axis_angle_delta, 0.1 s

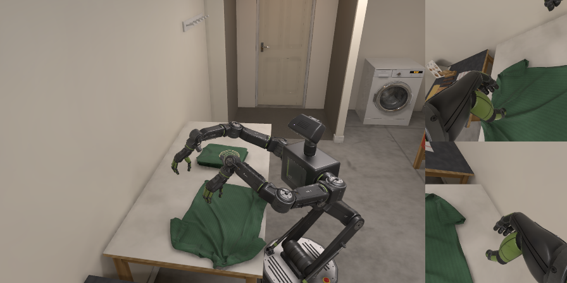R 655 -307 254, 0 1 -100, 100 -7 0, 50, tips 15 14 125, 21 79 125, 4 79 125, -12 79 122, -28 81 109. L 575 -41 230, 0 1 -100, -100 6 0, 49, tips 15 -15 125, 21 -79 125, 4 -79 126, -13 -79 122, -28 -81 109. Base. Camera 971 1039 1201, -31 -82 -49, -92 39 -6

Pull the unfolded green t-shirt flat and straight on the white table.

right position: 0.0 0.0 0.0; gripper: 5.0; thumb: 0.0 0.0 0.0; index: 0.0 0.0 0.0; ring: 0.0 0.0 0.0; little: 0.0 0.0 0.0
left position: 0.0 0.0 0.0; gripper: 5.0; thumb: 0.0 0.0 0.0; index: 0.0 0.0 0.0; middle: 0.0 0.0 0.0; ring: 0.0 0.1 0.0; little: 0.0 0.1 0.0
base: 1.4 2.4 -7.1
